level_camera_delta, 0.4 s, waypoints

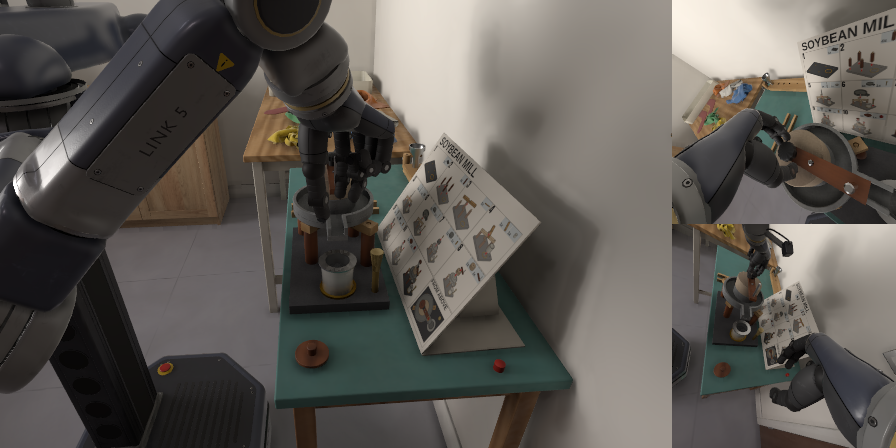R -1 200 395, 0 100 0, 49 0 87, 38, tips 15 20 125, 24 73 126, 6 73 125, -10 40 66, -21 39 59. L -9 302 797, 0 100 0, -57 0 -82, 36, tips 15 -21 124, 24 -72 125, 6 -73 126, -10 -41 66, -21 -39 60. Base. Camera 1301, 0 51 86, 100 1 0

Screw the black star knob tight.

R500500499500500500501t500499500r500500500l499500499 L500501500500515500474t502473493i499514497m499515495r500500497l500500497 B500500500
